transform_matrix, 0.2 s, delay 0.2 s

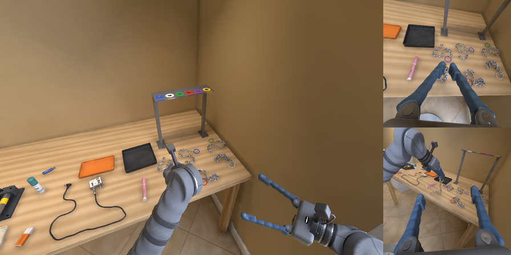R 430 -121 219, 45 88 -12, 86 -39 33, 124. L 538 175 167, 70 34 -63, 45 -89 1, 11. Camera 106 17 702, 79 16 -59, 20 -98 0
right matrix: -0.239 0.860 0.451 0.430 0.254 -0.393 0.884 -0.121 0.937 0.326 -0.124 0.219; gripper: 0.124
left matrix: 0.563 0.446 0.696 0.538 0.287 -0.895 0.342 0.175 0.775 0.007 -0.632 0.167; gripper: 0.011

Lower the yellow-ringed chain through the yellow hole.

right matrix: -0.239 0.860 0.451 0.430 0.254 -0.393 0.884 -0.121 0.937 0.326 -0.125 0.219
left matrix: 0.460 0.359 0.812 0.549 0.205 -0.933 0.296 0.185 0.864 0.030 -0.503 0.287; gripper: 0.000
